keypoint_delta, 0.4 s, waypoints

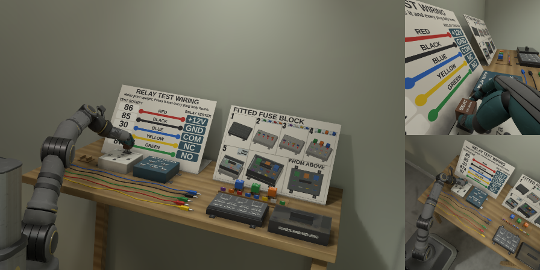R -228 563 1729, 22 71 67, 95 0 -31, 13, tips 13 21 104, 13 55 105, 6 38 53. Base. Camera 640, 3 27 96, 99 -11 0

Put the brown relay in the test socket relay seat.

R497505500517500495493500502t503530488i505471486m500500500 B500500500
